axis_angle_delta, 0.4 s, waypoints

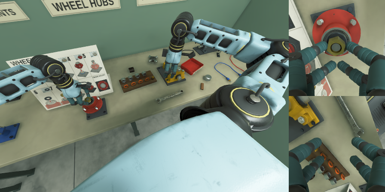R 361 -379 187, 0 0 -100, -71 71 0, 48, tips 18 -33 131, 19 32 131, -19 32 131, -19 -32 131. L 502 80 125, 0 0 -100, -88 48 0, 28, tips 19 21 130, 19 -23 131, -19 -8 127, -19 9 127. Base. Head -35 58. Camera 110 -41 569, 43 -30 -85, -57 -82 0

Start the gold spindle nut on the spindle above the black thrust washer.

right position: 0.0 0.0 0.0; gripper: 4.8; thumb: 0.0 0.0 0.0; index: 0.0 0.1 0.0; middle: 0.0 0.0 0.0; ring: 0.0 0.0 0.0
left position: -1.9 0.0 0.0; rotation: 0.00 0.00 1.00 61.9; gripper: 3.0; thumb: 0.0 0.1 0.0; index: 0.0 -0.2 0.0; middle: 0.0 -0.2 0.0; ring: 0.0 0.2 0.0
base: 0.0 0.0 0.0
head: 0.1 0.0
